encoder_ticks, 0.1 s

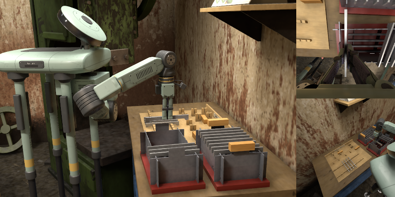R joints 84 110 -57 116 -56 108 23, 555 -115 204, 0 1 -100, 35 -94 -1, 5. Torso joints 611. Base. Camera 775 -1408 630, -22 94 -26, 98 22 -3
3000,3295,1398,3367,1409,3277,2310,5,611,0,0,2048

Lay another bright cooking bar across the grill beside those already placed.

3043,3302,1359,3312,1374,3274,2199,0,611,0,0,2048
